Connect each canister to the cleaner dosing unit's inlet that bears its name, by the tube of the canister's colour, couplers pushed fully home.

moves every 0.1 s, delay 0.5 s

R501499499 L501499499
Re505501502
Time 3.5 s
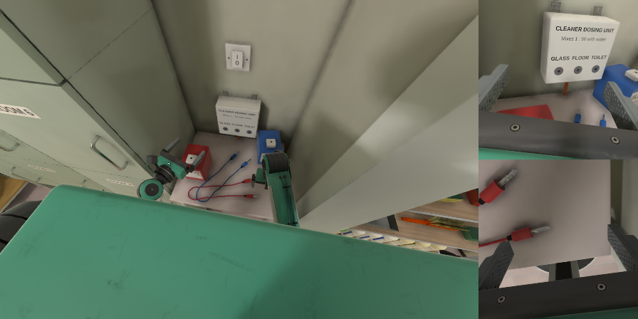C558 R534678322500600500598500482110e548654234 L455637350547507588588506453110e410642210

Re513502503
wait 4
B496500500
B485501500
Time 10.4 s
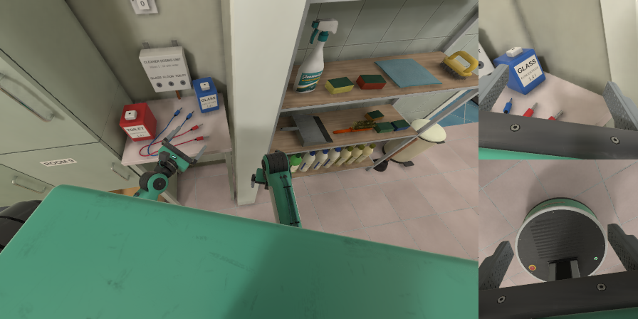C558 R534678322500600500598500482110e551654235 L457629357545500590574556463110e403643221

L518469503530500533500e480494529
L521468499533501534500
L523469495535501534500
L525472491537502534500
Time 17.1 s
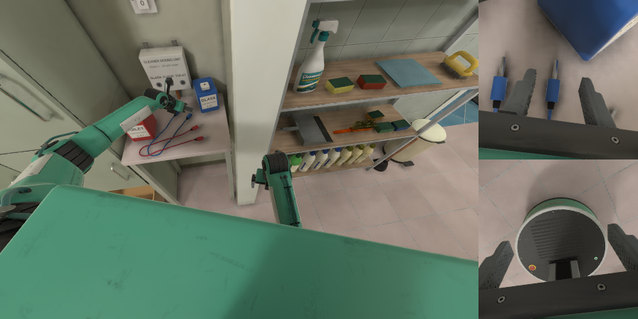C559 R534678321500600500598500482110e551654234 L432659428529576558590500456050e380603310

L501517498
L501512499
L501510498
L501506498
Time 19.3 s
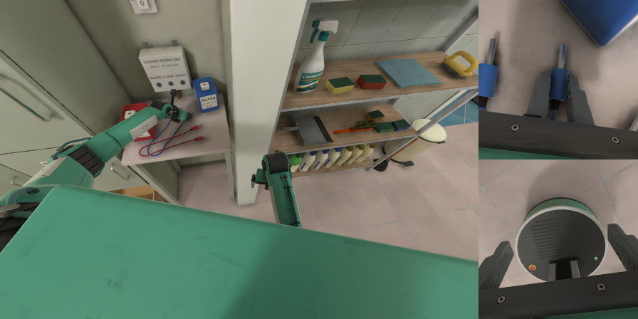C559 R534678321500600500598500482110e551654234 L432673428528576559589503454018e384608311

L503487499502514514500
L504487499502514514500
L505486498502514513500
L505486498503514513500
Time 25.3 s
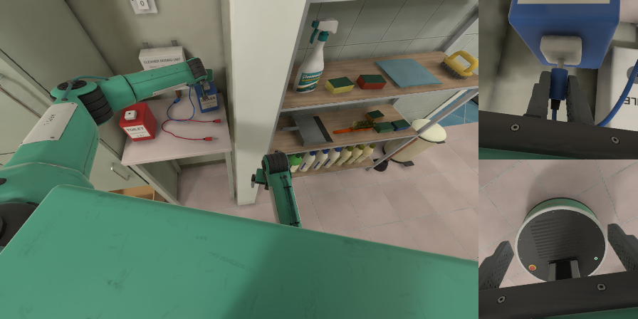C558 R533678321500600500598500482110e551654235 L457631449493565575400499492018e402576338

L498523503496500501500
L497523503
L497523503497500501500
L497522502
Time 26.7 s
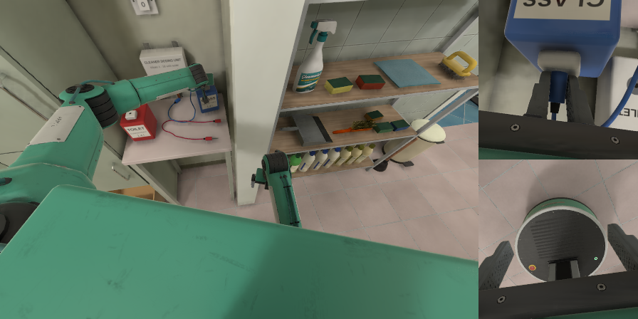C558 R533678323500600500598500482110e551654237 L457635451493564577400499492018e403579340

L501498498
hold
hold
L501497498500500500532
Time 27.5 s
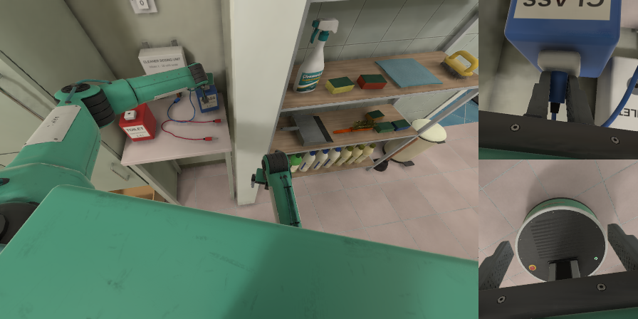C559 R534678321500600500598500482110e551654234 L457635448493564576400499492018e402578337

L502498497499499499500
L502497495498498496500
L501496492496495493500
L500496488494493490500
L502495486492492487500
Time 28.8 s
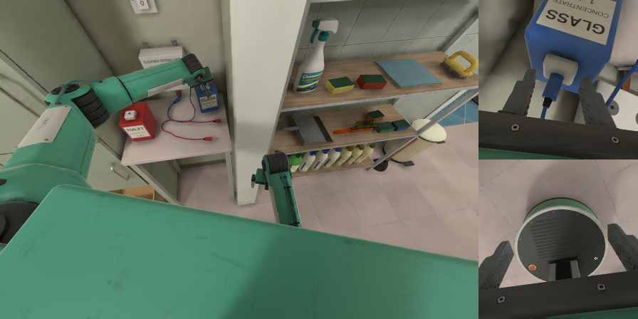C559 R534678321500600500598500482110e551654234 L459633440501579561408526469050e398578335

L507507486490490487500
L507508486489490487500
L507508487489490487500
L508509488489489487500
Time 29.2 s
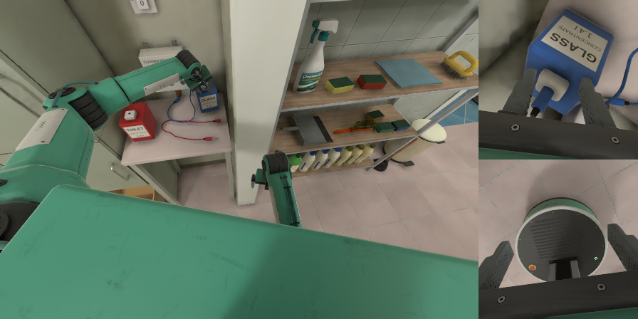C559 R534678321500600500598500482110e551654234 L461635434510586550421537452050e397580334

L508509488489489488500
L508509488490490488500
L507510489490490488500
L506511490489489488500
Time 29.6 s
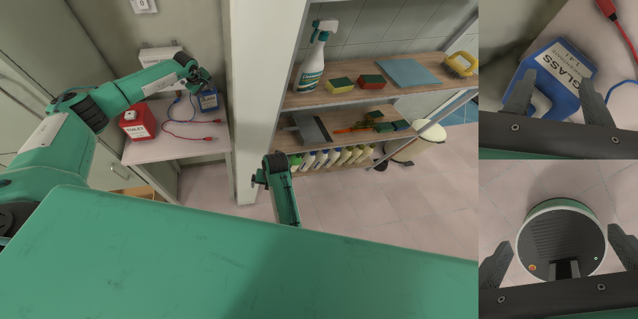C559 R534678321500600500598500482110e551654234 L463639429521590538437543435050e396583332

L507510491489489488500
L507510491489489488500
L507510491490488488500
L507510492490488488500
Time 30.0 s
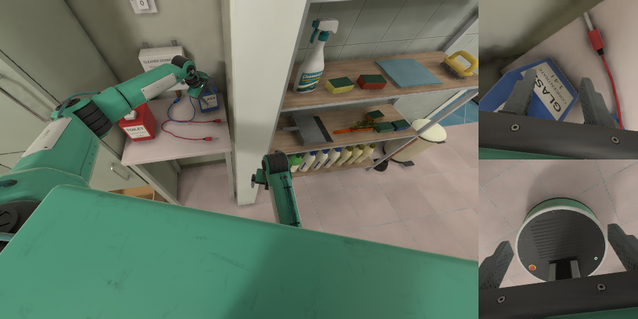C559 R534678321500600500598500482110e551654234 L466643424533590528456541420050e396587331

L507510493489489488500
L507510494489489489500
L506510494490488489500
L506509495490488489500
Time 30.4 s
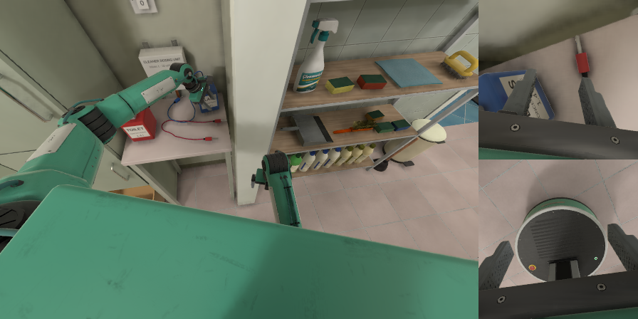C559 R534678321500600500598500482110e551654234 L469648421545587520478533408050e397592329

L505509496490488489500
L505508497491488490500
L503507497492490491500
L502504498494493493500
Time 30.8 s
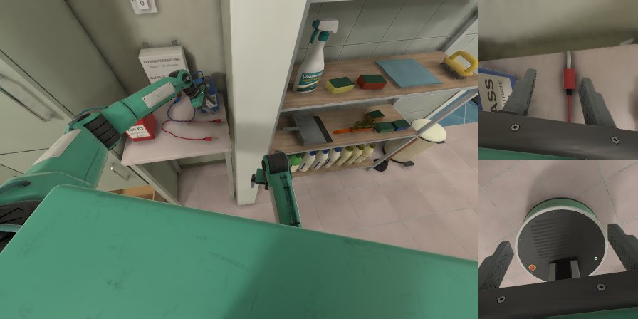C559 R534678321500600500598500482110e551654234 L472653419556581515499519402050e398597328

L502502498496495496500
hold
hold
L501499499
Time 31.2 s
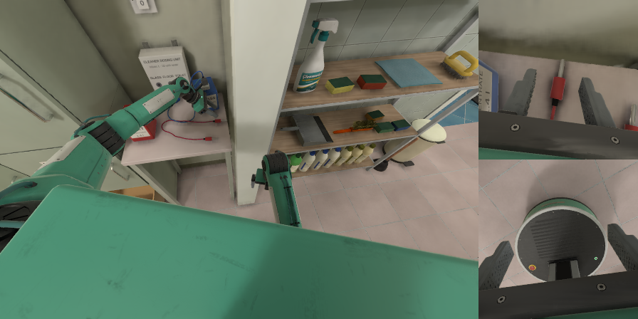C559 R534678321500600500598500482110e551654234 L473657418566574515517504402050e399602325

hold
L501500498500500500489
L502504498
L503510499
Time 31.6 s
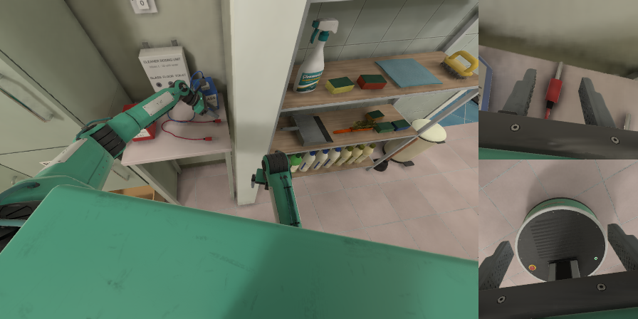C559 R534678321500600500598500482110e551654234 L474658418568572515522500402050e399603325

L503517499
L503521499501499500500
L502521499
L501517499
L500512499
L500510498
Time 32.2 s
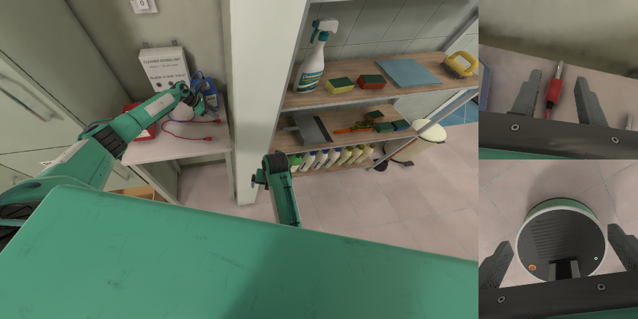C559 R534678321500600500598500482110e551654234 L474661418568572515522500402039e402605325

L501507498
L501504499
hold
hold
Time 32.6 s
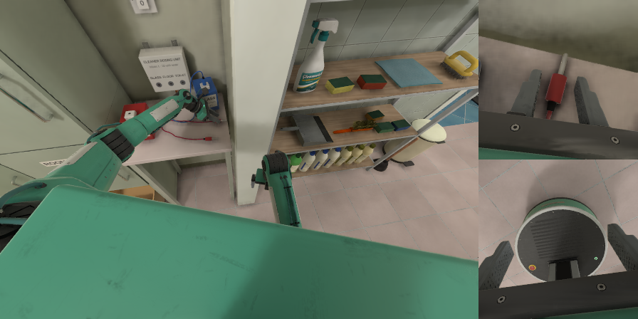C559 R534678321500600500598500482110e551654234 L475670418568572516523500403039e405608324

L501499499500500500461
hold
hold
hold
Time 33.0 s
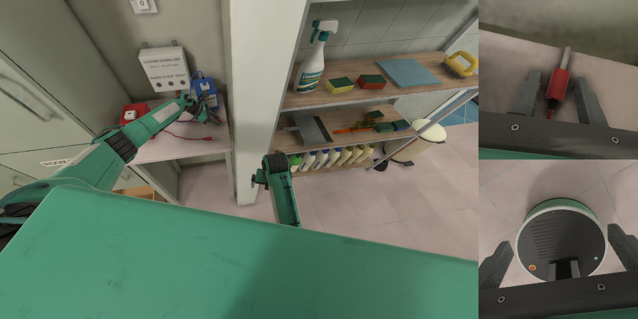C559 R534678321500600500598500482110e551654234 L475673418568572516523500403039e406609325

hold
hold
L500496499500498500500
L499491499500495500500
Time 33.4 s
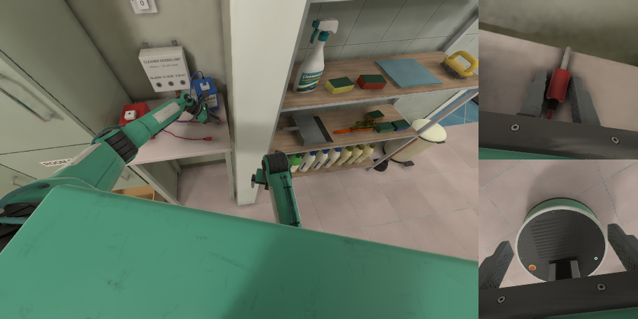C559 R534678321500600500598500482110e551654234 L475673418568572516523500403019e406609325

L497482500501490500500
L494474500501486500500
L489468501501483500500
L486466501500482499500
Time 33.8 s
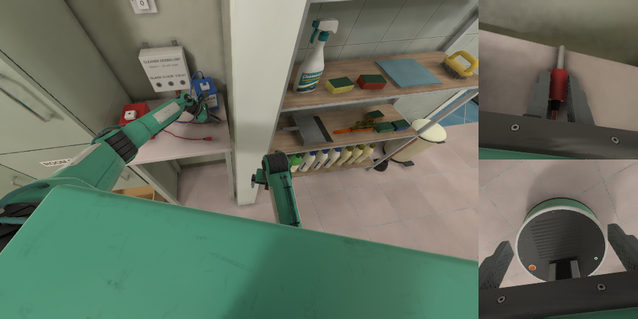C559 R534678321500600500598500482110e551654234 L475673418568572516524500403019e405609324

L483466501500481499500
L480466501500480500500
L477467501500480500500
L476468502500480499500
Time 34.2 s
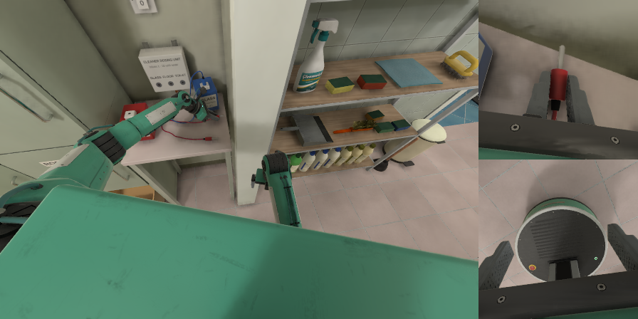C559 R534678321500600500598500482110e551654234 L471663419563572530542501409019e395605321

L475471503500480499500
L474473504500481500500
L473475505500481500500
L473477506500480500500
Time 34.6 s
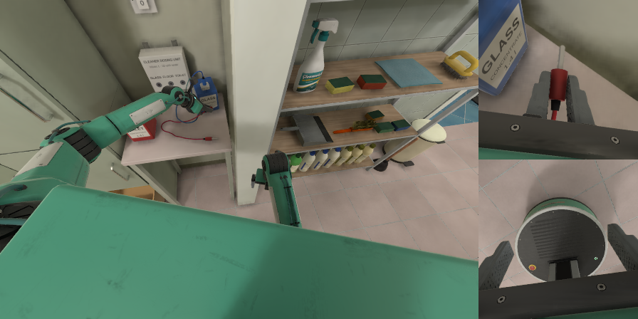C559 R534678321500600500598500482110e551654234 L463649420552571547566501425019e383597317

L474480508500480500500
L475483509500480500500
L476487511500480500500
L478491512500480500500
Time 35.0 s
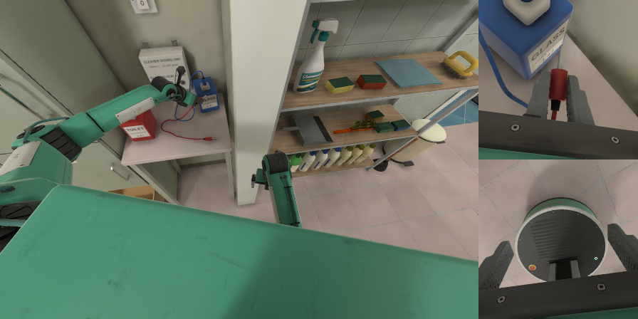C559 R534678321500600500598500482110e551654234 L451638422537571560585501447019e376592314

L481494514500480500500
L483497516499480500500e515502513
L486502516499482500500e518502515
L489504515500484501500
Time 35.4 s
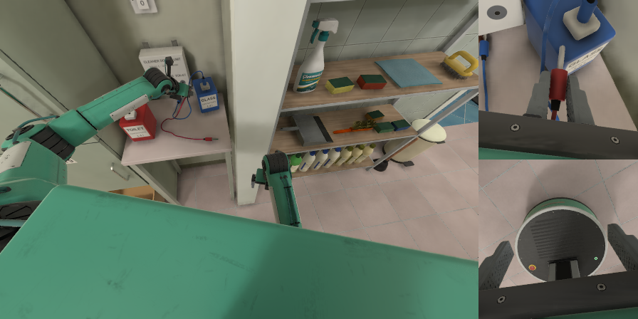C559 R534678321500600500598500482110e551654234 L440631426518571568597500474019e375591313

L494504511500488501500
L498502507500493500500
L499500503500497500500
hold
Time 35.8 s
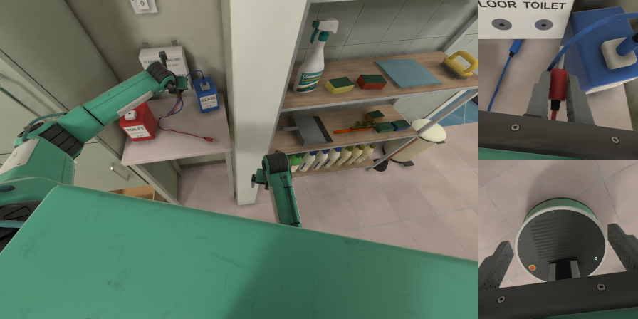C559 R534678321500600500598500482110e551654234 L432631433499572569600499502019e380592317

L500499498
hold
hold
L501501500500499500500
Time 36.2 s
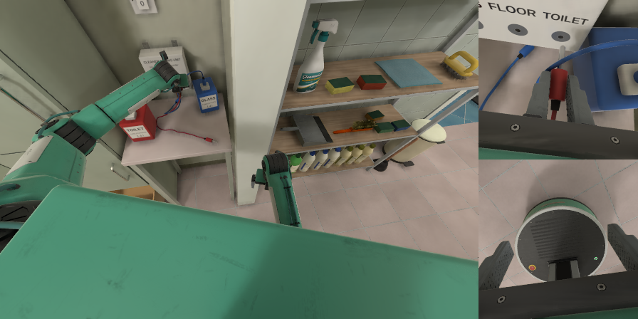C559 R534678321500600500598500482110e551654234 L430633437490572569599500514019e385593320

L500505503
L500510506
L500513508
L500513509500499500500
L499510509
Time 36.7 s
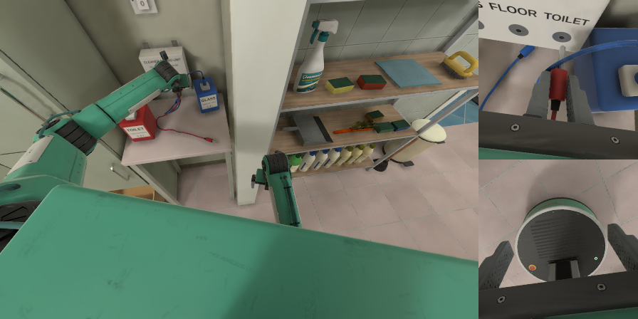C559 R534678321500600500598500482110e551654234 L430633437490572569599500514019e385593321

L499504509
L499500508
L499498508
L499498508
